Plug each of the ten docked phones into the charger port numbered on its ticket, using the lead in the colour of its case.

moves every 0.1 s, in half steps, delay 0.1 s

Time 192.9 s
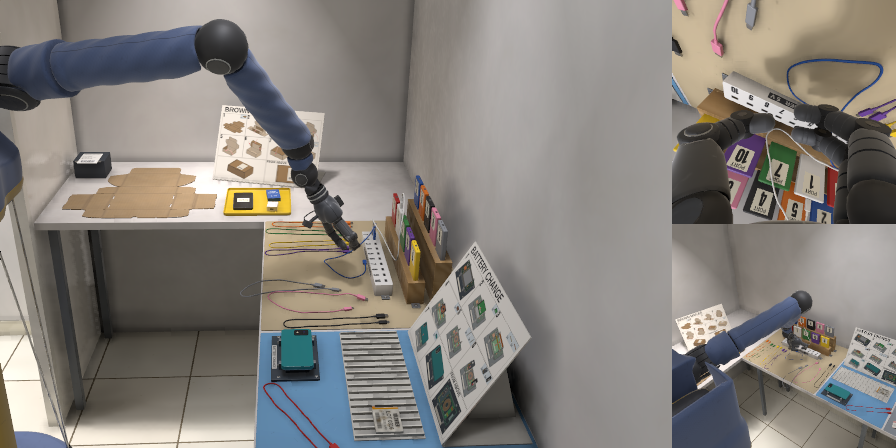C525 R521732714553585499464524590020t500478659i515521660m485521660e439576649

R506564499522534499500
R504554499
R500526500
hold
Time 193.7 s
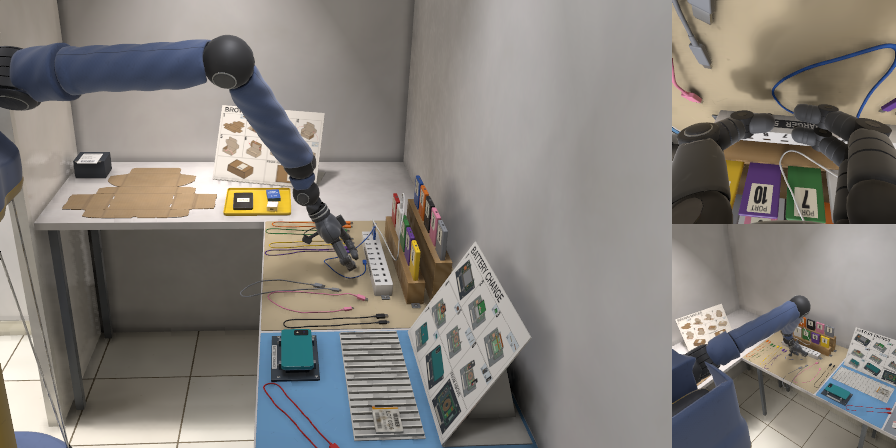C525 R522746713553585499494505600020t500478659i515521660m485521660e442585653

R489524497
R491522498
R496516499500500502500
R498512499
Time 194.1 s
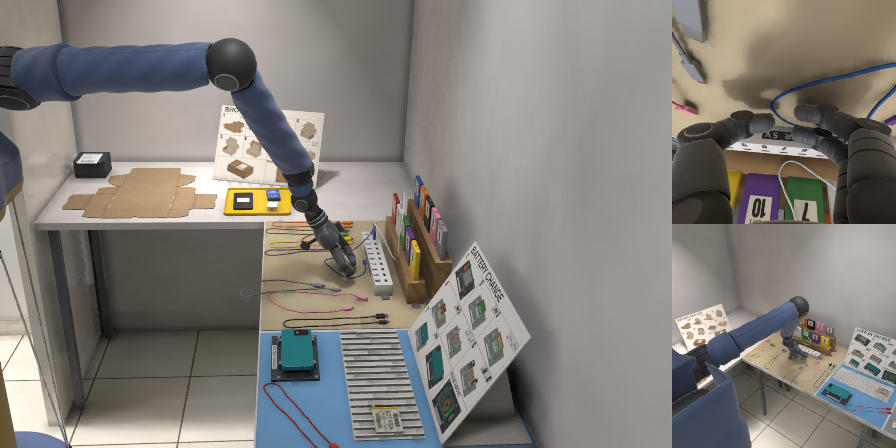C525 R520752713553585499493505600020t500478659i515521660m485521660e442587656

R497508497
hold
R496502499
R498502499
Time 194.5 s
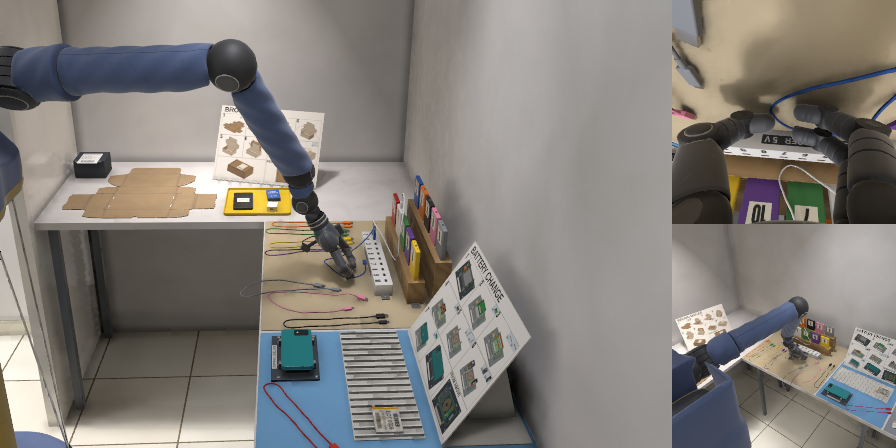C525 R521753713553585500494504600020t500478659i515520659m485521660e443588657

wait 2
R495500497i500502502
R489500497
R472500496
R456500496i500502503
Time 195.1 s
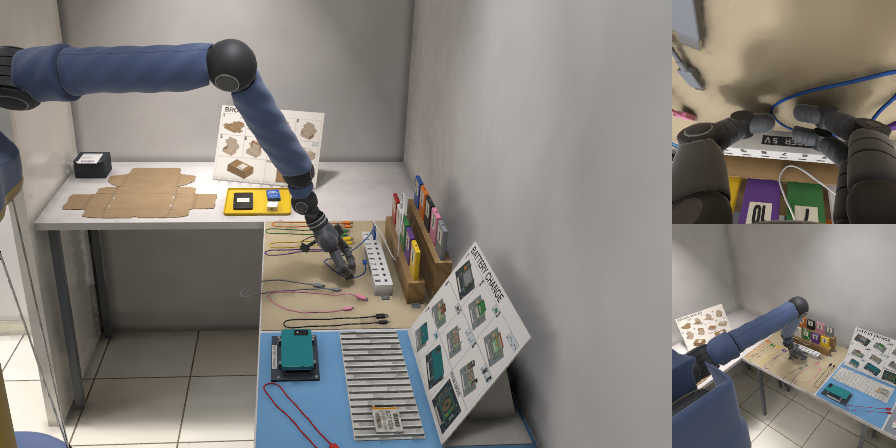C525 R519753713552585500494504600020t500478659i515520659m485521660e443588657

R445500495
R439500494i500503503
R437502495
R437502497
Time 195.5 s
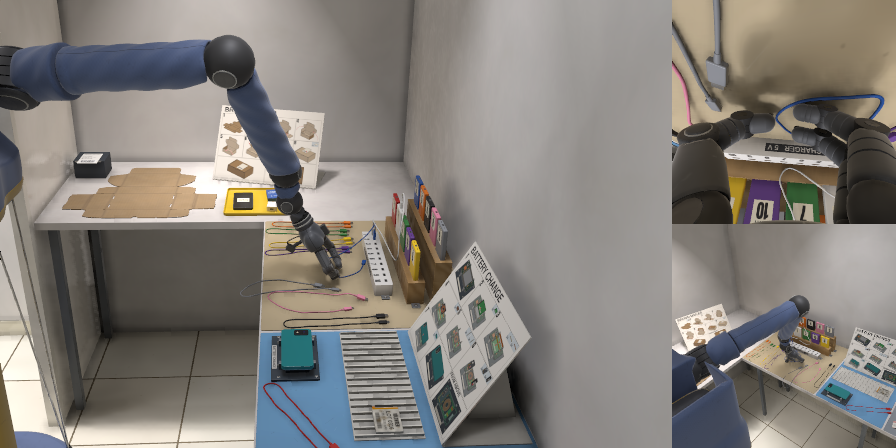C525 R508753712553585500494504600020t500478659i515520660m485521660e442585655

R437502497i500503502e500502498
R437502495e499504496
R437502495i500504502e500502500
R441502496e503506503
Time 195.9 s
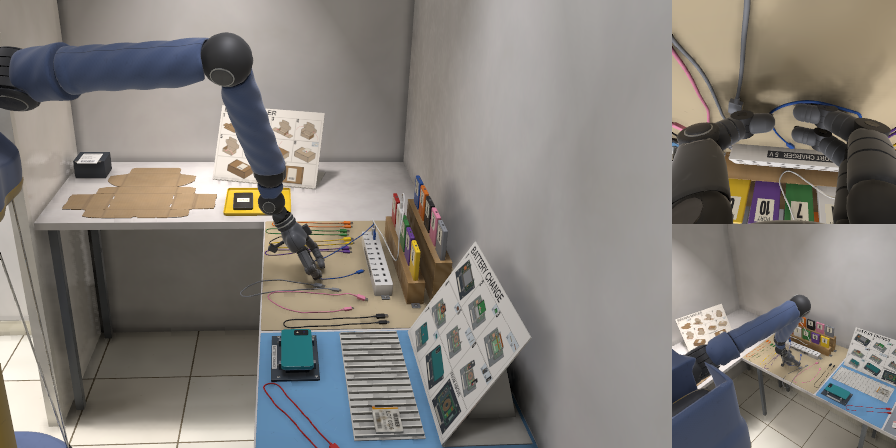C525 R495753711553585500494504600020t500478659i515520660m485521660e441584652

R462502497
hold
hold
hold
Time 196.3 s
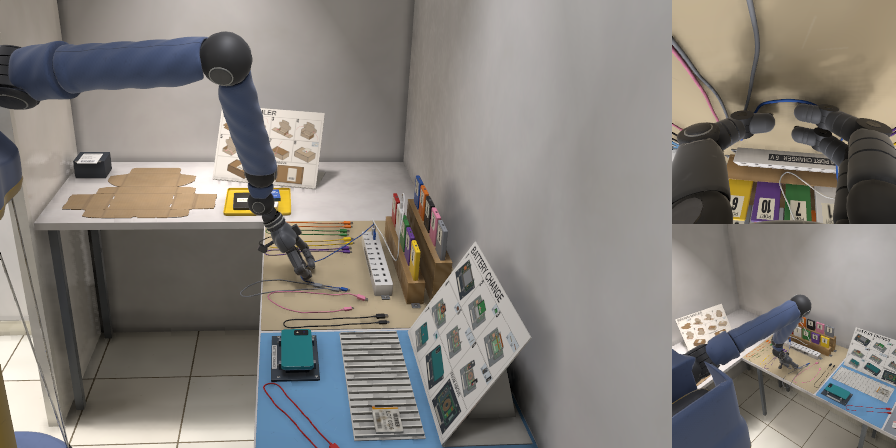C525 R490753710553585500494504600021t500478659i515521660m485521660e441583651

Ri500503503
R496484499
R496454499
R506426490i500499500
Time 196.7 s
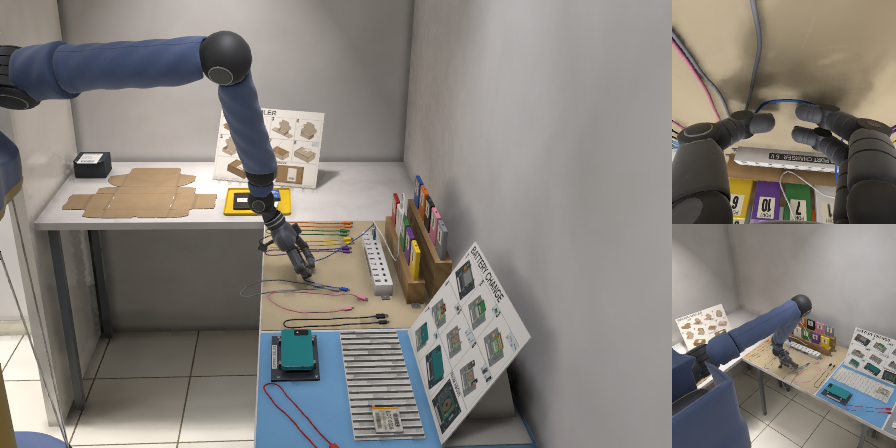C525 R489751710552585500494504600022t500478659i515523662m485521660e441582650

R524408472500500498500i500498498
R546420452i500497498e473456449
R572450431e478472460
R587480419e485484473
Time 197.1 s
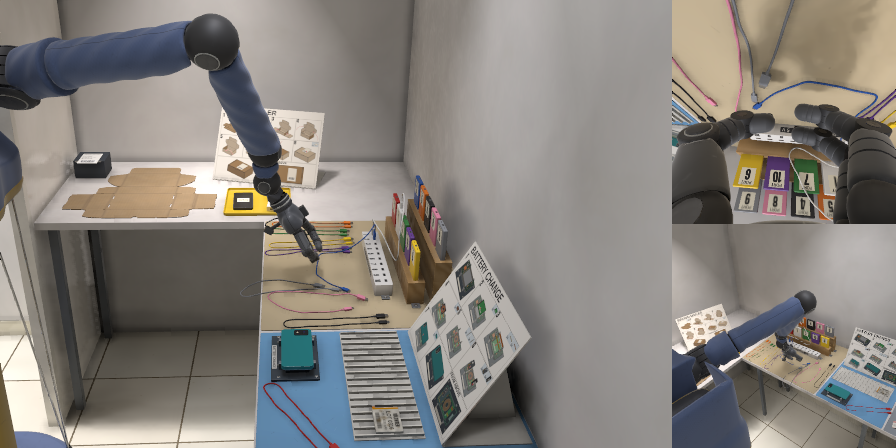C525 R497734703553585500494504600021t500478658i515521661m485521660e435572640

R590496414e495498487
R589508417e501508498
R582522420500500498500e511524510
R559538438
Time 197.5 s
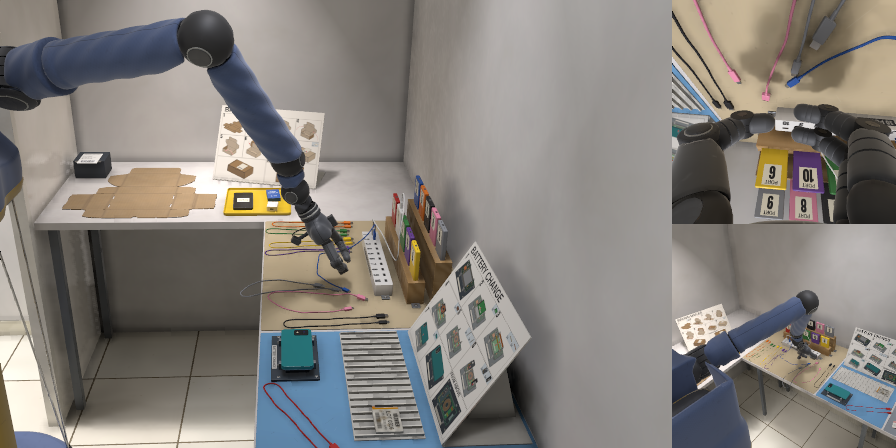C525 R518735685553585499494505600020t500478659i515521660m485521660e433569635

R528556471
R506552492
hold
R496502501
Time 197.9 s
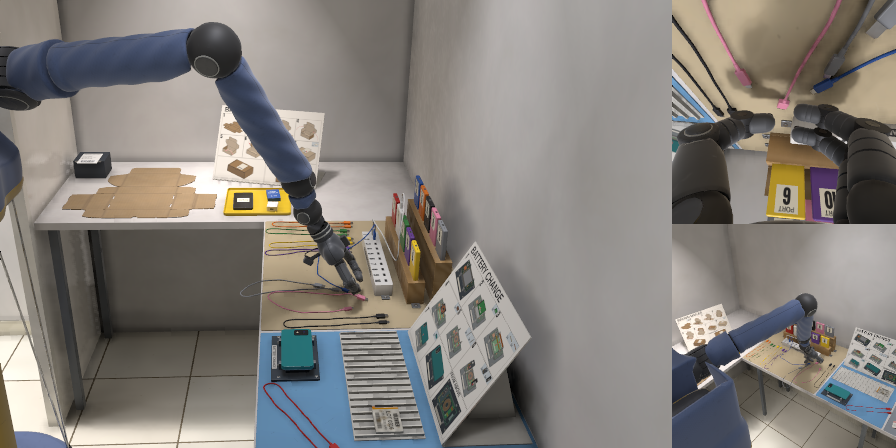C525 R524746679553585499494505600020t500478659i515520660m485521660e436576639

hold
hold
hold
hold
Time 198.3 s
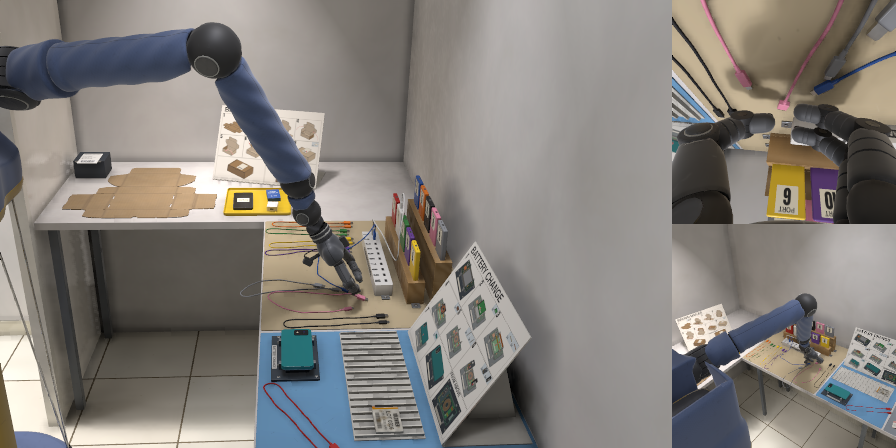C525 R524746679553585499494505600020t500478659i515520660m485521660e436576640

R499500504
R497500505
hold
hold
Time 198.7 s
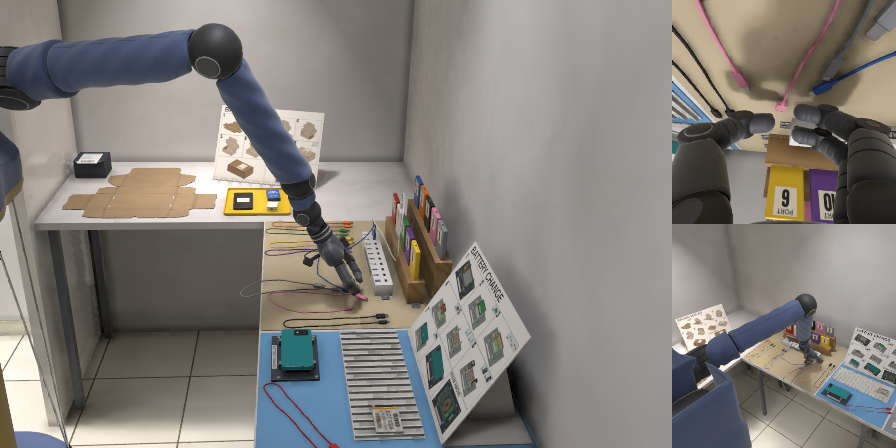C525 R524746679553585499494505600020t500478659i515520660m485521660e437577640

hold
R494502499
R483514496
R478522495
R487520497
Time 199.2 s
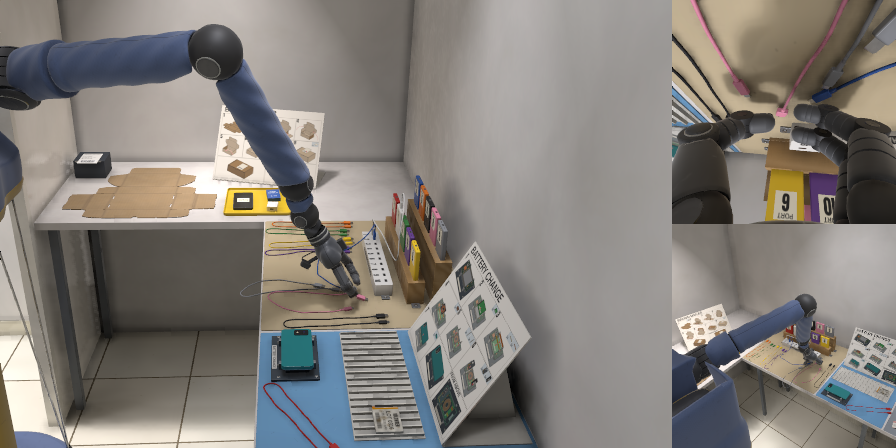C525 R522749679553585499494505600020t500478659i515520660m485521660e437577641

R496516499
R498512500
R498508500
R496504501
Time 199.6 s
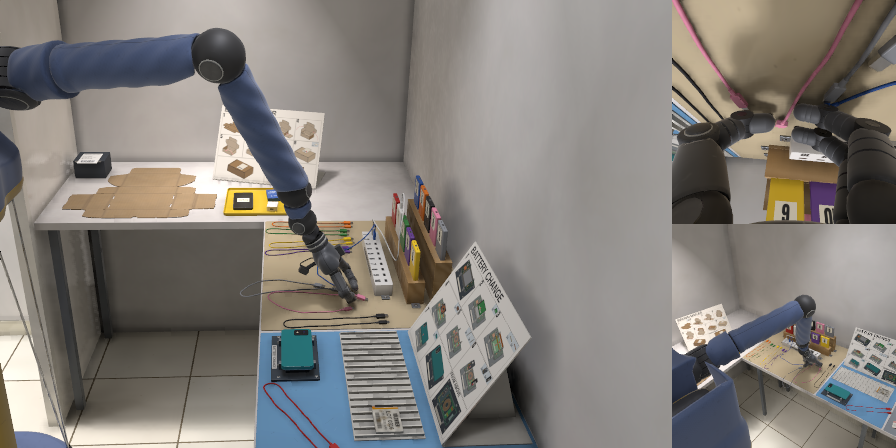C525 R521752679553585500494505600020t500478659i515520660m485521660e438580643

R496504501500500500500
R498502499i500501500
R498502499
hold
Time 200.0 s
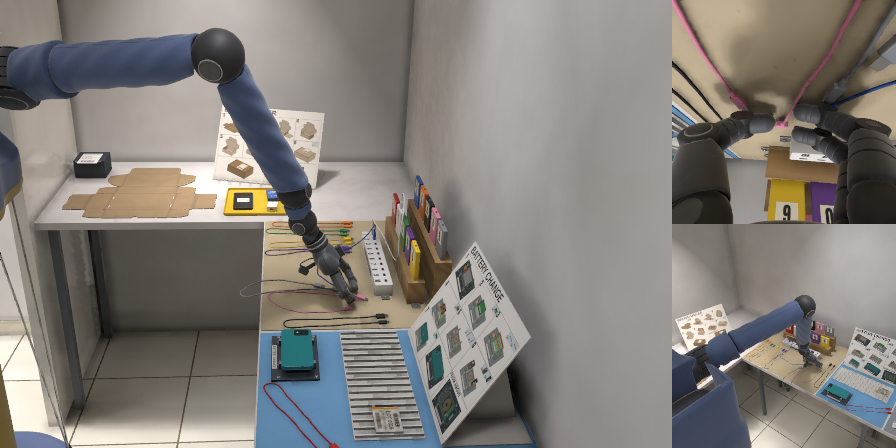C525 R521753678553585500494503600020t500478659i515520660m485521660e438580642

hold
R497500503i500501501
R498500507
R504500526
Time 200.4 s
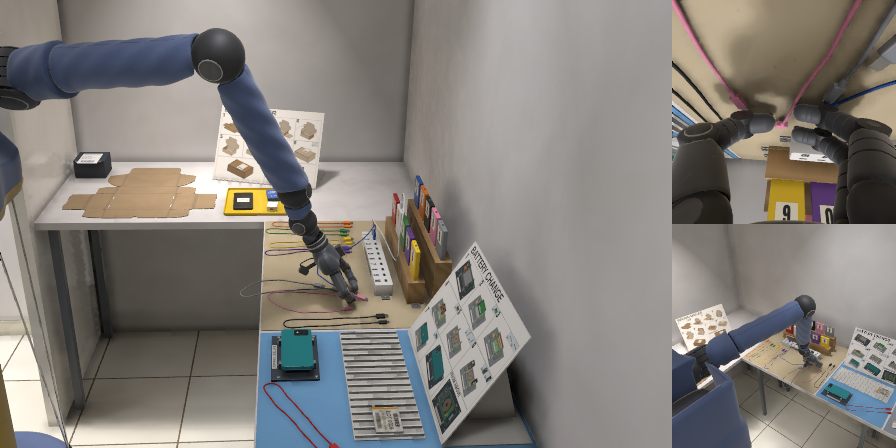C525 R521753679553585500494504600020t500478659i515520659m485521660e438580642

R509500545i500502502
R508500560
R505500565
R503500565i500504502
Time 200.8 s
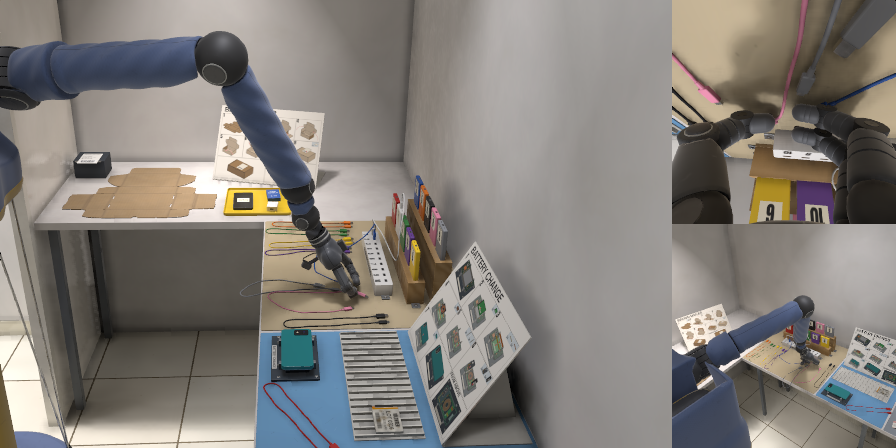C525 R523753688553585500494504600019t500478659i515518659m485521660e439582646

R501500562
R500500541i500505503
hold
Ri500505503
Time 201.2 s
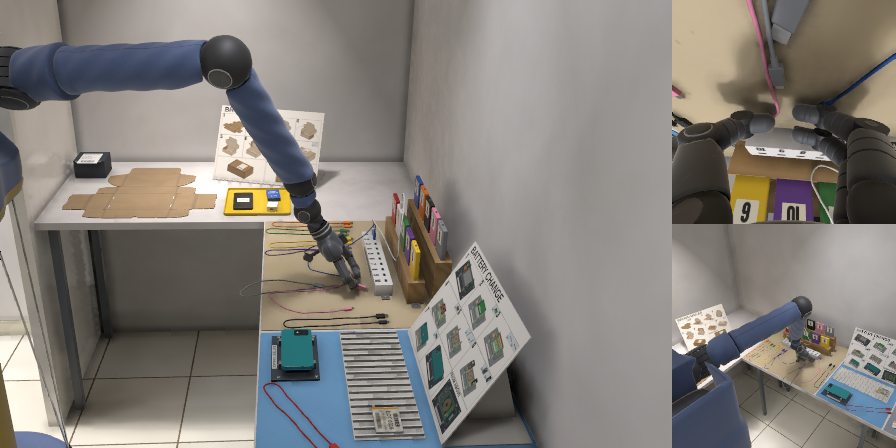C525 R523752698553585500494504600019t500478659i515519660m485521660e441585650

Ri500505502
Ri500506502
hold
hold
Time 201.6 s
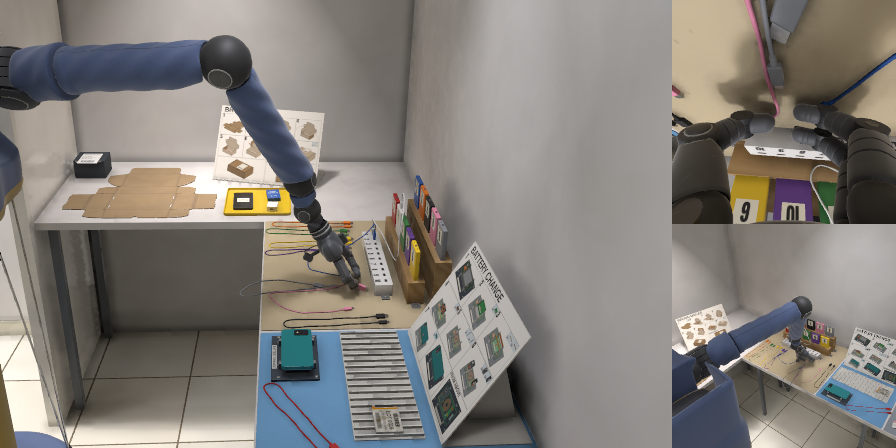C525 R523752698553585500494504600020t500478659i515520660m485521660e441585650

hold
hold
hold
R488478511501504506500e499502494
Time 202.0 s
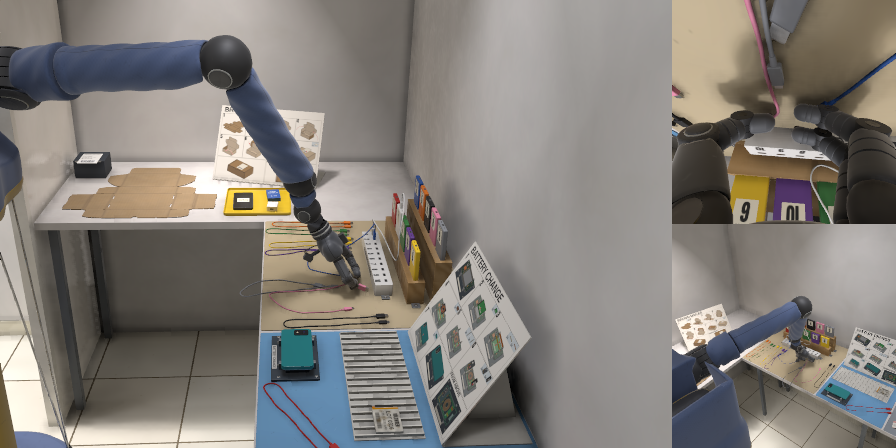C525 R523752698553585500494504600020t500478659i515521660m485521660e441585650

R482460521504508516500e496500483
R478468528507522535500i500499500
R473488533511534555500i500497499
R467502541513538561500
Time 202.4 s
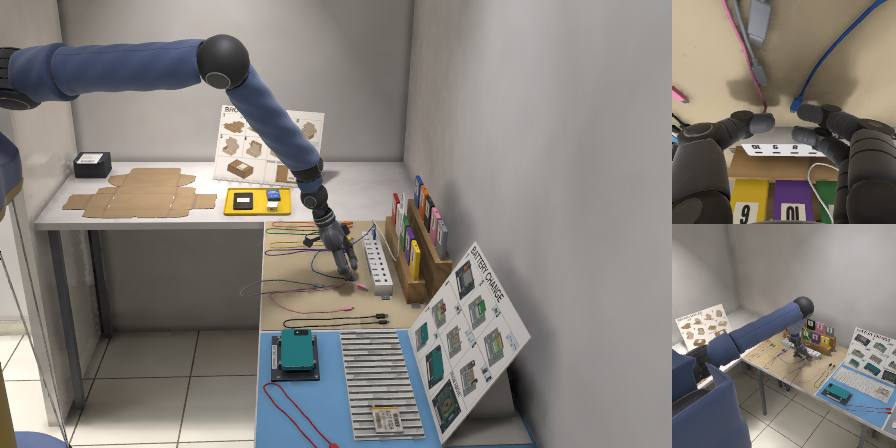C525 R520748702541591499501500600022t500478659i515524662m485521660e440584647

R464506548509536555500i500498499
R465506543505528544500
R478500526502516524500i500499499
hold
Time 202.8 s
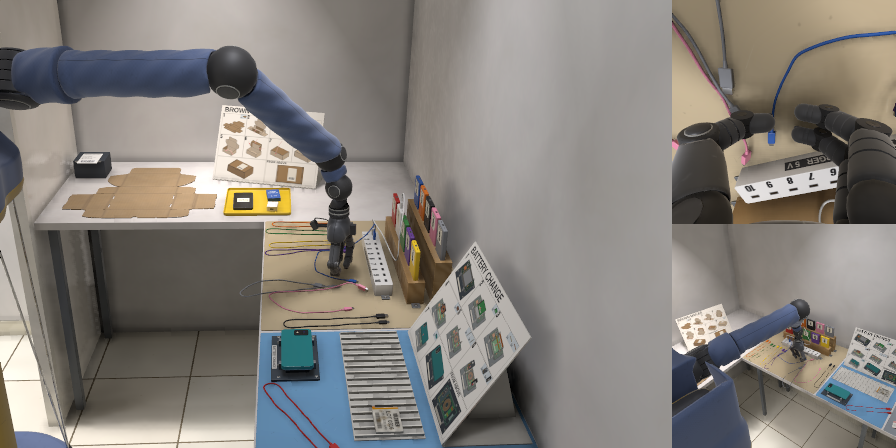C525 R512750711502600500528500596021t500478659i515521661m485521660e443591655

hold
hold
hold
hold
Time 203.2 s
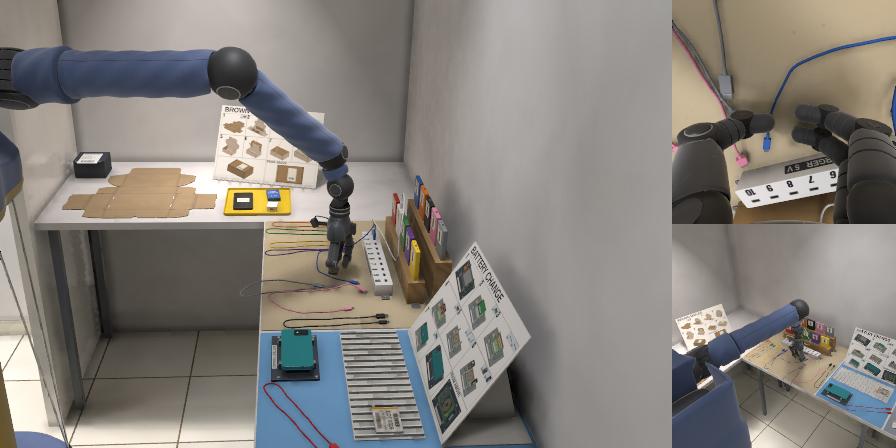C525 R511750711500600500529500596021t500478659i515521660m485521660e443592656

R497498497
hold
hold
hold
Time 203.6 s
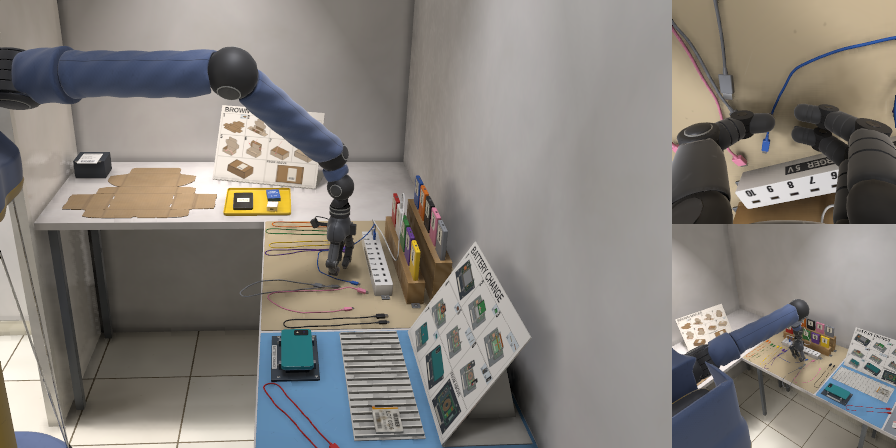C525 R511750711500600500529500596021t500478659i515521660m485521660e443592656

R506496490500504500500
R526498471500512500500t500502499i500498499m500498499
R537502458500518500500t500501500i500499500m500500501
R534508461500516500500t500502499i500498499m500498499
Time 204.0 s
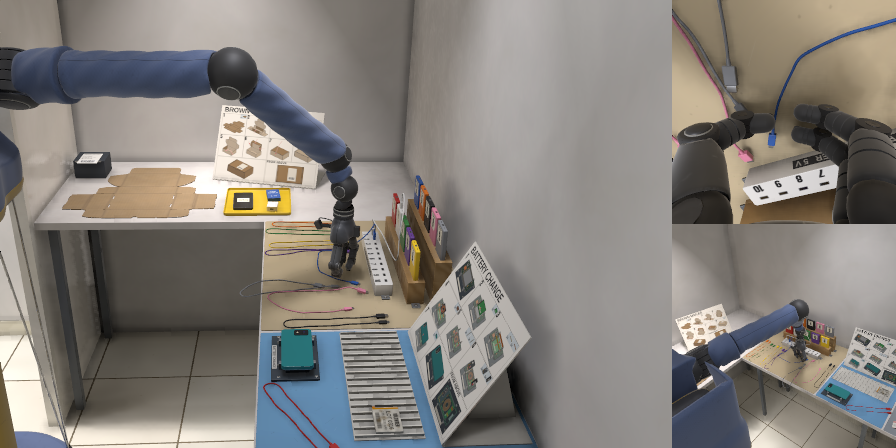C525 R515750707500600500535500594019t500478658i515520660m485520660e443592656

R524514472500510500500t500505498i500496499m500496499
R509516487500506500500t500499500i500500501m500499500
R500516498t500501500i500499500m500498500
R496514499t500499501m500500501
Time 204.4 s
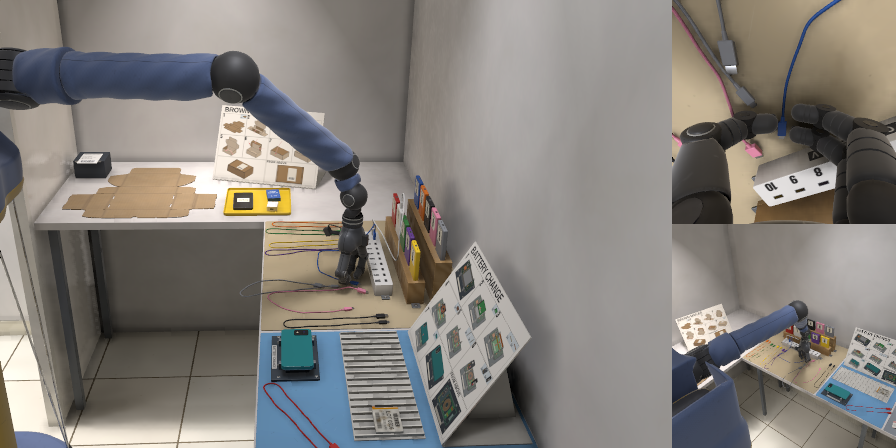C525 R520754703499600500541501591015t500480657i515518660m485518659e444595659

R498508499t500502499i500498499m500498499
R498502499t500501501i500499501m500500501
R498500499t500501500i500499500m500499500
Rt500500501i500500501m500501501
Ri500501501m500501501
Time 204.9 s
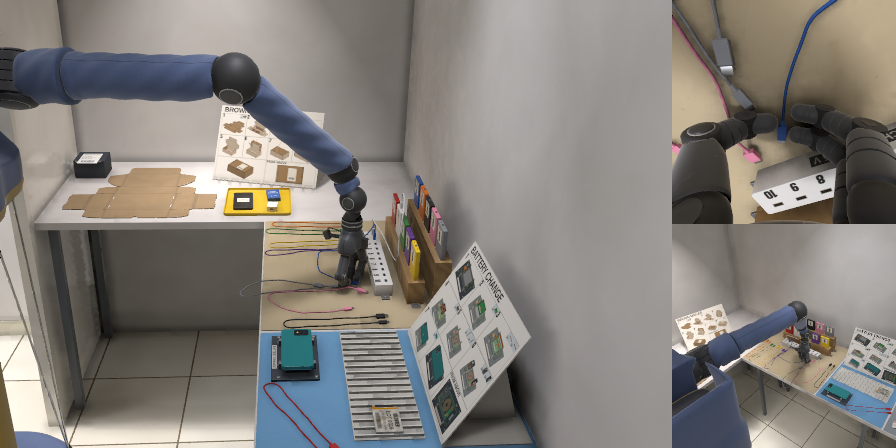C525 R520756703499600500541501591013t500481658i515517659m485517659e444596660

hold
Rt500499501
Rt500504501i500496501m500496501
hold
R498498499t500504500i500495500m500496500
Rt500504500i500495500m500495500
Rt500499500i500495500m500500501
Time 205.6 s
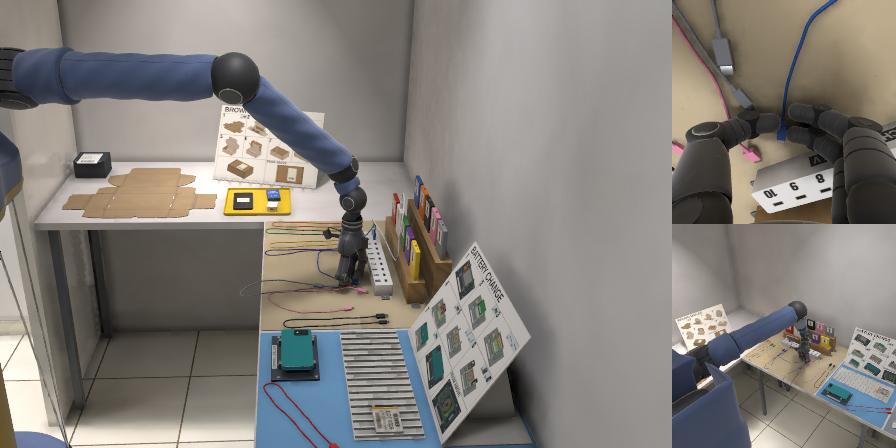C525 R520756703499600500541501591006t500485659i515513660m485513660e444596660

Ri500495500m500501500
Rt500501499i500500499m500499499
Rt500504499i500500499m500497499
hold
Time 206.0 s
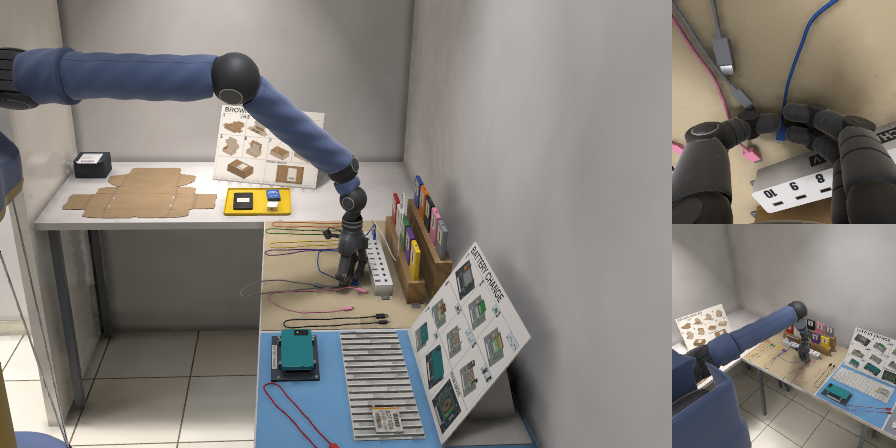C525 R520756703500600500541501591003t500485658i515508660m485513660e444596660

R496498499
Rt500502499i500499500m500497499
hold
hold
R498486499t500502499m500496499
